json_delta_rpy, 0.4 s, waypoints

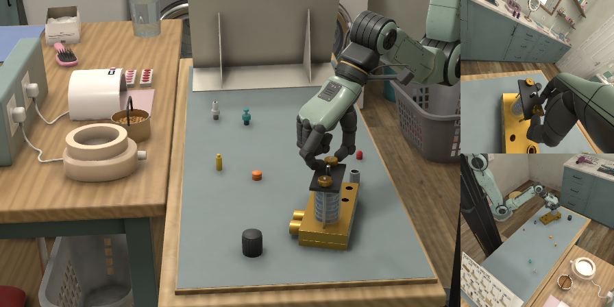R 504 259 140, 0 0 -100, 95 30 0, 16, tips 22 32 129, 23 81 130, 8 52 89, -13 49 80. Base. Camera 1059 1447 808, -26 -86 -44, -95 31 -3

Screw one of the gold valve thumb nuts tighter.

{"arm": {"position": {"x": -0.7, "y": -0.6, "z": -0.2}, "rotation": {"roll": 0.2, "pitch": 0.0, "yaw": 1.8}, "grip": 0.13, "thumb": {"thumb_x": 0.6, "thumb_y": 1.0, "thumb_z": 0.0}, "index": {"index_x": -0.1, "index_y": -0.1, "index_z": 0.0}, "middle": {"middle_x": 0.0, "middle_y": 0.0, "middle_z": 0.1}, "ring": {"ring_x": 0.0, "ring_y": 0.0, "ring_z": -0.5}}, "base": {"forward": -0.1, "left": 0.0, "turn_left": 0.0}}
